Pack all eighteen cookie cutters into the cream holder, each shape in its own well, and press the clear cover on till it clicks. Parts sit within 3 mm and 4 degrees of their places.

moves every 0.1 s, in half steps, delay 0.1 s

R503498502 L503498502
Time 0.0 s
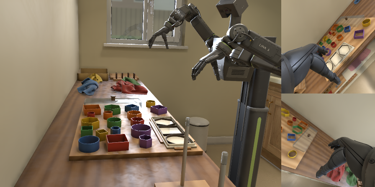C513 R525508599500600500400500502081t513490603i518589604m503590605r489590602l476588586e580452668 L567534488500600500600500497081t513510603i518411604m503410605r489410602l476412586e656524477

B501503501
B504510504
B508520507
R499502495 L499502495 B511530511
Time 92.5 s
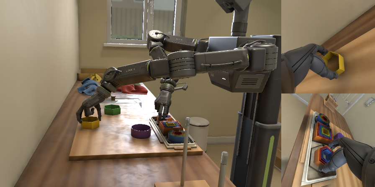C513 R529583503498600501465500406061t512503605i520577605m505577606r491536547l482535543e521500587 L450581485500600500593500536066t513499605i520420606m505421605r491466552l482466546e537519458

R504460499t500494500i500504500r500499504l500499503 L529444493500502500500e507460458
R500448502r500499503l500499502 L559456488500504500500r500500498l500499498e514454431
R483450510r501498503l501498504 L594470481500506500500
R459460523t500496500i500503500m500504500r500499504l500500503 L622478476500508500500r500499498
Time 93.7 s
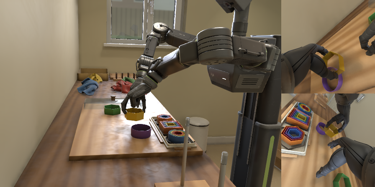C513 R499571519499600500466500406081t512490603i520588605m505589606r492534555l482533549e527489601 L499569481498600500597502526066t513499605i520421606m505421605r492464547l482465543e554501423

R386504568e497576534 L638502556499510496500e488430540
R387508568498496500500e495570519 L629506570499508496500e468428576
R395510562 L607508581499508496500e455430604
R405512556498496500500 L583512585500508498500e452438622
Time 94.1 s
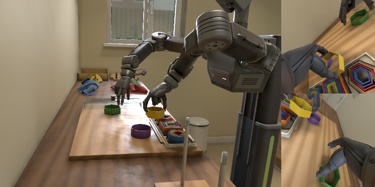C513 R480572530500600500468500405081t512490603i520588605m505589606r492533555l482533549e527501608 L520569490498600500598502521066t513499605i520421606m505421605r492464547l482465543e553491427

R425514543 L559514575500508498500e461452618
R444514531 L538516559e470474591
R469510517 L523510537500504498500
hold
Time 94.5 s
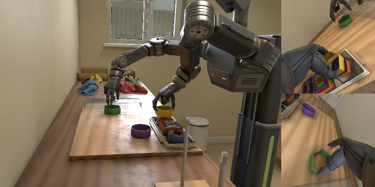C513 R468574537501600499469500405081t512490603i520588605m505589606r492533555l482533549e526508607 L529571501499600500598501517066t513499605i520421606m505421605r492464547l482465543e546482444

hold
L504500501
hold
hold
hold
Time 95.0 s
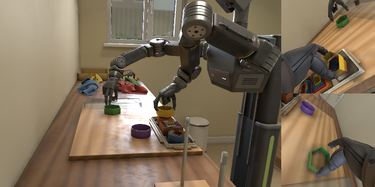C513 R467575537500600499469500405081t512490603i520588605m505589606r492533555l482533549e526509606 L530572503500600500599500517066t513499605i520421606m505421605r492464547l482465543e545482448

hold
R503498497 L503500497
hold
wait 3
R502514499502498500500 L500502498500502502500
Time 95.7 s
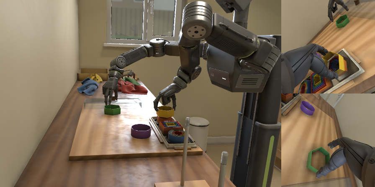C513 R467575537500600500469500405081t512490603i520588605m505589606r492533555l482533549e526509606 L530572503500600500599500517066t513499605i520421606m505421605r492464547l482465543e545482447

R502528499 L500506498
R502540499 L502512499500502502500
R502542499 L502518499
R502534499 L502526499
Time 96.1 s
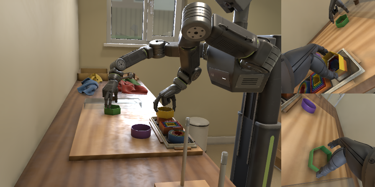C513 R467579537500600500470500405081t512490603i520588605m505589606r492533555l482533549e525511605 L530573503499600500599501516066t513499605i520421606m505421605r492464547l482465543e545483448

R502522499t500507502i500497501m500498500l501499501 L502532499
Rt500509502i500492501m500492500 L502534499
Rt500508501i500490501m500489500 L502532499
Rt500502501i500497501m500501500 L502526499
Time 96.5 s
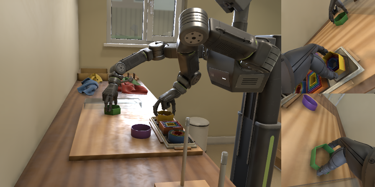C513 R467583537500600500470500405078t512494604i520585606m505584606r492533555l482533550e525514604 L530578503499600500599501516066t513499605i520421606m505421605r492464547l482465543e543487448

Rt500508502i500501500m500503500r500500499l500500499 L502520500t499490500i500503500m500505500
Rt501514503i500501500m500501500r500500498l500500498 L502512500t500497500i500501500m500502500
Rt501515502i499496501m500496500r500500497l501500498 L502508499t500501500i500499500m500499500
Rt501511502i499493502l501500498 L502506499t500501500i500499500m500499500
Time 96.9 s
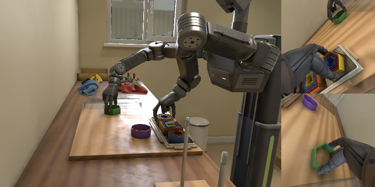C513 R467583537500600500470500405077t512496605i520587605m505586606r492533554l482533549e525514604 L530582503499600500599501516067t512500604i520420606m505420605r492464547l482465543e542490449

Ri499492502m500495500r500500498l501500498 Lt500502500i500498500m500498500
R502492499r500500498 Lt500502500i500497500m500498500
R502480500t501512502i500494502r500500498l500500498 L502498499t500506500i500496500m500495500r500501501l500500501
R502458500 L502488499i500496500r500502503e504486501
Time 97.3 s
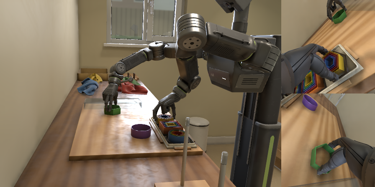C513 R467583537500600500470501405076t512496605i520585606m505584605r492533552l483533547e525514604 L530582503499600500599501516073t512503604i520417606m505418605r492464547l482465543e541491449

R505440497r500500498l500500498 L502476499i500499500r500501505l501502504
R518444492 L502460499l501503504
R536456482e506464510 L501448496500502500500i500499500r500500502l501502504
R564468467500502500500r500501498l500501499e507458512 L487450480500510500500r500500502l500500503
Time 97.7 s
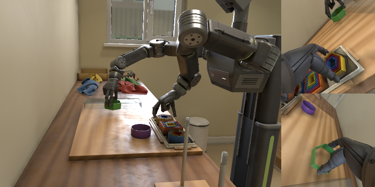C513 R468575536500600500470500405076t512496605i520585606m505584605r492533550l482533545e526510606 L529578502499600500599501516080t512507604i520415606m505414605r492466552l482467547e542488449

R591472451e510444511 L470460457500520500500t500503499i500497499m500497500
R611474440500502500500 L446472428500530500500i500496499m500496500r500500502l500500502e559478400
R622478434500502500500 L429482405500536500500r500500502e575510362
R627484432e502444484 L419490390500540500500e586540349
